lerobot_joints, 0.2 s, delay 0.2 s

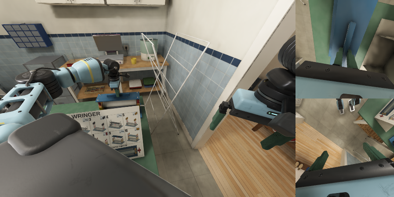R joints 102 29 -62 116 -76 115 -90, 347 -116 1193, 0 0 -100, 0 100 0, 110. L joints 100 61 -95 75 -89 85 -42, 509 482 1009, 0 0 -100, -83 -55 0, 14. Torso joints 505. Base. Head 27 40. Camera 106 39 1440, 68 35 -64, 45 -89 0
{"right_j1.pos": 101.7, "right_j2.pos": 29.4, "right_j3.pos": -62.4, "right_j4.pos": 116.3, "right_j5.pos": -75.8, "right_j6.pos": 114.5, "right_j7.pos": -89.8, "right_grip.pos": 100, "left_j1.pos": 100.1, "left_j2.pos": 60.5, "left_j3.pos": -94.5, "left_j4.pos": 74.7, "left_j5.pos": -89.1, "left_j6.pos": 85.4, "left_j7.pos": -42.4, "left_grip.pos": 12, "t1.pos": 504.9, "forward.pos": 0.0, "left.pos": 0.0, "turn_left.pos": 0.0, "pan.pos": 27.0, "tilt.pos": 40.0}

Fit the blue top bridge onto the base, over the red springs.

{"right_j1.pos": 101.6, "right_j2.pos": 29.5, "right_j3.pos": -62.4, "right_j4.pos": 116.4, "right_j5.pos": -75.8, "right_j6.pos": 114.5, "right_j7.pos": -89.8, "right_grip.pos": 100, "left_j1.pos": 99.5, "left_j2.pos": 60.8, "left_j3.pos": -94.6, "left_j4.pos": 75.4, "left_j5.pos": -89.6, "left_j6.pos": 84.5, "left_j7.pos": -42.0, "left_grip.pos": 6, "t1.pos": 505.1, "forward.pos": 0.0, "left.pos": 0.1, "turn_left.pos": 0.0, "pan.pos": 27.0, "tilt.pos": 39.9}
